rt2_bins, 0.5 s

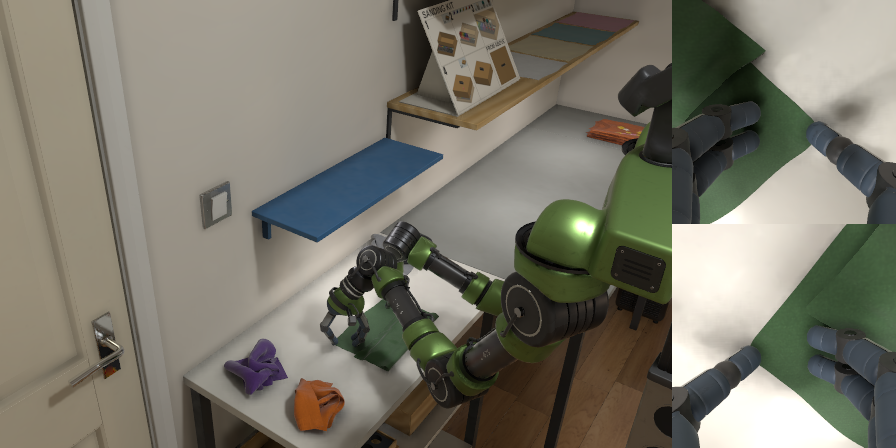R 639 -158 16, 0 0 -100, -78 63 0, 33, tips 0 -25 144, 12 25 146, -12 24 146. L 621 57 17, 0 0 -100, 70 72 0, 33, tips 0 25 145, 12 -25 146, -12 -25 146. Camera -189 1071 1093, 55 -67 -50, -76 -64 1

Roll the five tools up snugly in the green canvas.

0 125 131 128 128 128 128 233 128 133 127 128 123 128 128 123 128 125 124 128 128 128 128 234 128 123 127 128 133 127 128 133 127
